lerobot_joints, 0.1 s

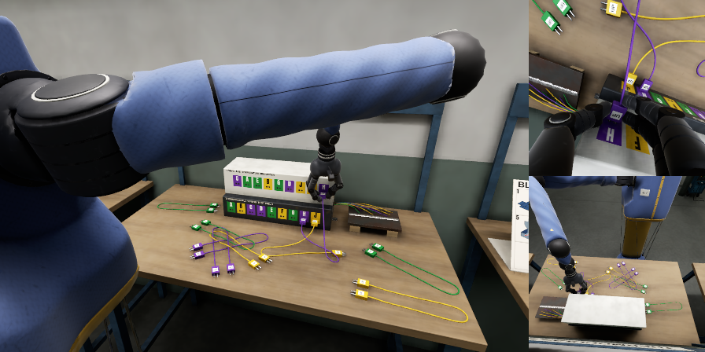R joints 106 59 -122 99 -58 -3 21, 824 -480 162, 26 3 -96, -30 95 -5, 15, tips 0 -20 176, 15 16 177, -15 19 177. Torso joints 822. Base. Camera -222 -562 667, 88 27 -38, 29 -96 -2
{"j1.pos": 106.2, "j2.pos": 58.7, "j3.pos": -121.9, "j4.pos": 98.6, "j5.pos": -58.1, "j6.pos": -3.0, "j7.pos": 21.0, "grip.pos": 10, "thumb_x.pos": 0.0, "thumb_y.pos": -20.1, "thumb_z.pos": 175.6, "index_x.pos": 15.2, "index_y.pos": 16.2, "index_z.pos": 176.6, "middle_x.pos": -15.2, "middle_y.pos": 18.7, "middle_z.pos": 177.3, "t1.pos": 821.7, "forward.pos": 0.0, "left.pos": 0.0, "turn_left.pos": 0.0}

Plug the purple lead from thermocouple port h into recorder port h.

{"j1.pos": 106.0, "j2.pos": 58.2, "j3.pos": -121.7, "j4.pos": 97.5, "j5.pos": -58.0, "j6.pos": -2.4, "j7.pos": 20.4, "grip.pos": 0, "thumb_x.pos": 0.0, "thumb_y.pos": 2.1, "thumb_z.pos": 165.5, "index_x.pos": 15.2, "index_y.pos": 0.6, "index_z.pos": 170.6, "middle_x.pos": -15.2, "middle_y.pos": 1.0, "middle_z.pos": 170.2, "t1.pos": 821.7, "forward.pos": 0.0, "left.pos": 0.0, "turn_left.pos": 0.0}
